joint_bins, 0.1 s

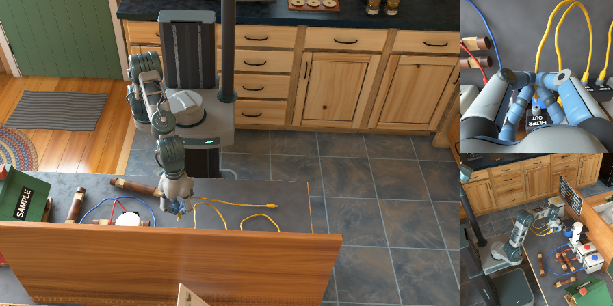R joints 57 -77 23 94 -2 58 -20, 555 14 172, 8 4 -100, 75 66 9, 7, tips 0 -12 158, 8 0 157, 0 15 154, -17 0 155. Torso joints 591. Base. Camera 1458 169 1401, -68 0 -73, -1 100 1

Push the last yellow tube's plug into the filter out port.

121 136 135 119 128 136 126 0 128 128 128 128 128 128 128 128 128 128 128 128 128 128 128 128
